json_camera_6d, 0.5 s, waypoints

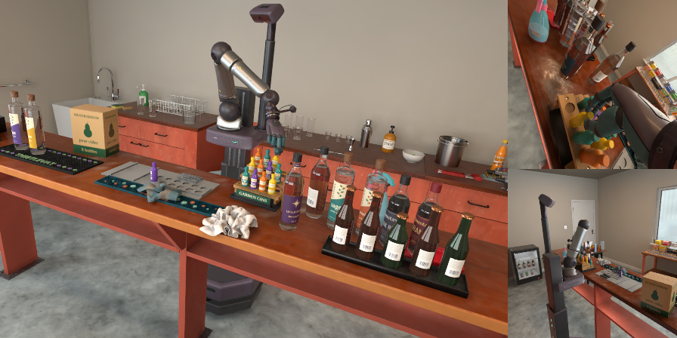R 101 -77 1552, -9 93 36, 26 37 -89, 13, tips 15 31 125, 24 58 126, 6 59 126, -10 42 57, -22 42 52. Base. Camera 674, 9 -93 -35
{"arm": {"position": [0.101, -0.077, 1.552], "rotation": [0.961, -0.016, 0.277, 0.263, 0.369, -0.892], "gripper": 0.013, "thumb": [0.015, 0.031, 0.125], "index": [0.024, 0.058, 0.126], "middle": [0.006, 0.059, 0.126], "ring": [-0.010, 0.042, 0.057], "little": [-0.022, 0.042, 0.052]}, "base": [0.000, 0.000, 0.000]}

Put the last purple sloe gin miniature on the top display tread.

{"arm": {"position": [-0.004, -0.122, 1.538], "rotation": [0.992, 0.045, 0.119, 0.095, 0.362, -0.927], "gripper": 0.028, "thumb": [0.015, 0.025, 0.125], "index": [0.024, 0.069, 0.126], "middle": [0.006, 0.068, 0.126], "ring": [-0.010, 0.041, 0.063], "little": [-0.021, 0.038, 0.057]}, "base": [0.000, 0.000, 0.000]}
